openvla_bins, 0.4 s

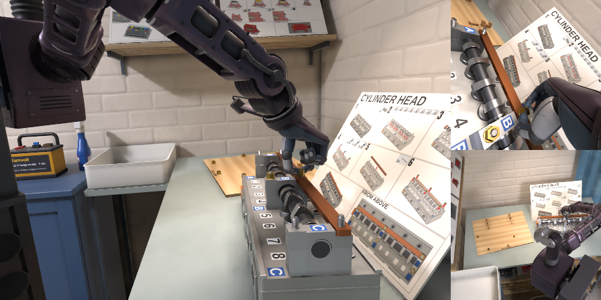R 139 45 536, 5 98 21, 87 -15 48, 3, tips 14 27 91, 15 49 92, 6 38 58, -8 34 53, -18 33 47. Base. Camera 294, -5 -98 -21

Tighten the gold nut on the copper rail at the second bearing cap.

128 128 128 128 128 128 28 126 121 130 128 137 130 128 128 128 128 128 128 128 128 128 128 128 128
